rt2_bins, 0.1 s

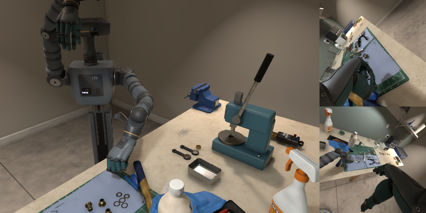R 383 13 455, 0 0 -100, 100 0 0, 96, tips 15 -12 123, 21 106 124, 4 106 125, -13 107 122, -28 104 102. L 644 172 41, 8 4 -100, -71 70 -3, 0, tips 18 -39 105, 19 -51 108, 6 -43 70, -10 -41 62, -22 -40 56. Camera 1330 240 619, -90 10 -42, 10 99 2

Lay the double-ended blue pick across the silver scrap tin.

0 128 128 128 128 128 128 0 128 128 128 128 128 128 128 128 128 128 128 128 128 128 128 128 128 130 128 128 128 254 128 128 128 128 128 128 128 128 128 128 128 128 128 128 128
